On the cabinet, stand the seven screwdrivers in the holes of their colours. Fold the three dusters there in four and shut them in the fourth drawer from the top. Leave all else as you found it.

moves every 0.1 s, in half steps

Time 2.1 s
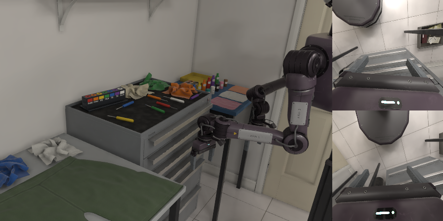C522 R626681596500600500425500434110e682598643 L555683551500600500425500434110e637626516

R502498499 L502498499
R502494499 L502494499
R503484501e500484500 L503484501e497486499
R503470501e500468500 L503470501e497468499
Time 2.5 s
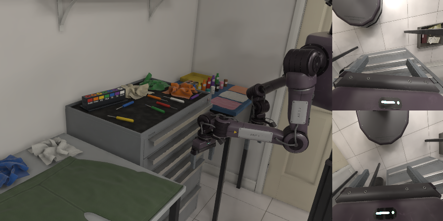C522 R626678597500600500425500434110e682597643 L555681552500600500425500434110e637625516

R502458499e500458500 L502458499e496460500
R504450498e498456501 L502448499e497460504
R502450499e499458503 L502448499e497460504
R503458501e500460500 L502456499e498460501
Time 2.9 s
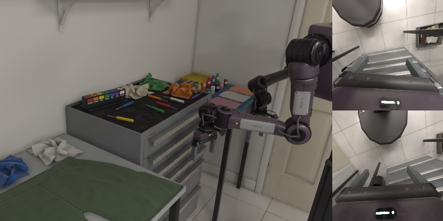C522 R626668596500600500425500434110e682588643 L555670551500600500425500434110e637616516

R503458501e500460500 L503458501e498460501
R502458499e500460500 L503458501e497460499
R502458499e500460500 L502458499e496460500
R502460499e500458500 L504460498e496460500
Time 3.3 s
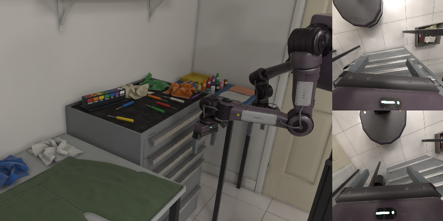C522 R626660596500600500425500434110e682579643 L555662551500600500425500434110e637607516

R503460501e500458500 L504460500e497460499
R503460501e500460500 L503460501e497460499
R502466499e500462500 L502464499e495460498
R502478499e501468497 L502476499e494466497
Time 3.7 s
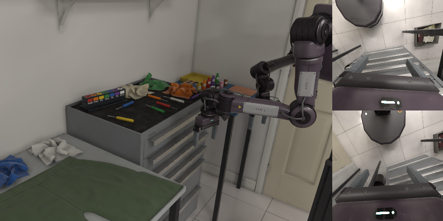C522 R626651596500600500425500434110e682570643 L555653551500600500425500434110e637598516

hold
hold
hold
hold
hold
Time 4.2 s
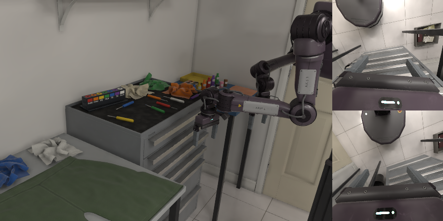C522 R626651596500600500425500434110e682568642 L555653551500600500425500434110e637595516

R507490508502496504500e502484517 L501492502500506500500
R509482516502492508500e507470528 L498490505498510501500
R507486512501494506500e505478522 L498492505498508501500
hold
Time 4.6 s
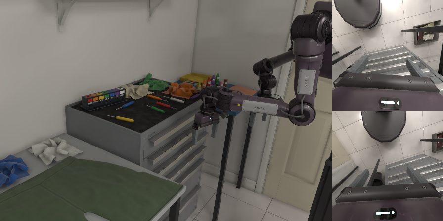C522 R627648599497600501427498432110e683564647 L554652552500600499422499438110e636596516

L502496499500500500492e497500495
R506486511503494505500 L499490503500508500500
R513470527504484511500 L493484508498518501486
R518456540505478518500 L490476515496526500500
